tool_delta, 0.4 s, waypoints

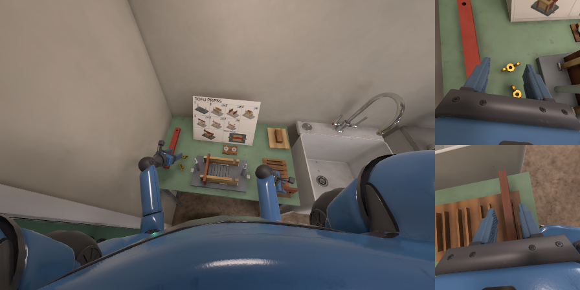R 353 790 224, 64 76 -8, -12 0 -99, 40. L -252 766 421, 30 70 65, 91 0 -42, 60. Base. Camera 870, 0 85 53, 100 0 0

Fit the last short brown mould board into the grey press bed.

R500501500501500501461 B500500500
